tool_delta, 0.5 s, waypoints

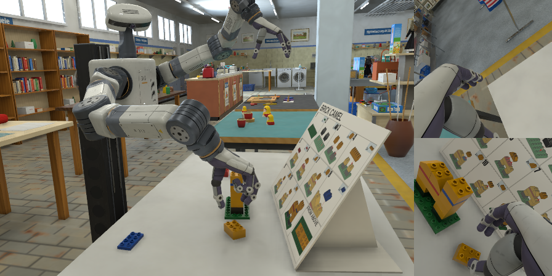R 50 306 716, 0 100 1, 93 0 36, 45, tips 15 17 124, 24 76 125, 6 77 125, -10 41 65, -21 39 59. L 235 -25 1257, 0 100 0, -97 0 25, 96, tips 15 12 123, 21 -106 124, 4 -106 125, -13 -107 122, -28 -104 102. Base. Camera 383, -1 22 98, 100 4 0

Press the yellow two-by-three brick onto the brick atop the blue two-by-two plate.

R494495510501500496501t500500500i500501500r500499501l500500500 L500500500 B500500500
